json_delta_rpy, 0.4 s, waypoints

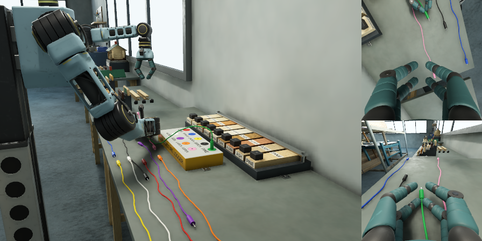R 346 184 30, -8 96 -26, 100 9 0, 14, tips 19 -15 131, 19 15 131, -19 8 130, -19 -9 130. L 443 365 228, -4 -8 -100, -91 42 0, 13, tips 19 15 131, 19 -15 131, -19 -15 131, -19 16 131. Base. Camera 94 -1110 419, 33 91 -27, 94 -34 -2

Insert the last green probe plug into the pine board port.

{"right": {"position": {"x": 0.0, "y": 0.0, "z": 80.0}, "rotation": {"roll": -4.7, "pitch": -0.6, "yaw": 5.8}, "thumb": {"thumb_x": 0.0, "thumb_y": 0.4, "thumb_z": 0.7}, "index": {"index_x": 0.0, "index_y": 0.3, "index_z": 0.1}, "middle": {"middle_x": -2.0, "middle_y": -9.9, "middle_z": -4.1}, "ring": {"ring_x": -1.0, "ring_y": 10.1, "ring_z": -4.1}}, "left": {"position": {"x": 0.0, "y": -0.5, "z": 0.3}, "thumb": {"thumb_x": 0.0, "thumb_y": 0.2, "thumb_z": 0.1}, "index": {"index_x": 0.0, "index_y": -0.6, "index_z": 0.3}, "middle": {"middle_x": 0.0, "middle_y": -0.2, "middle_z": 0.8}, "ring": {"ring_x": 0.0, "ring_y": -0.1, "ring_z": 0.7}}, "base": {"forward": 0.1, "left": -0.5, "turn_left": 0.0}}
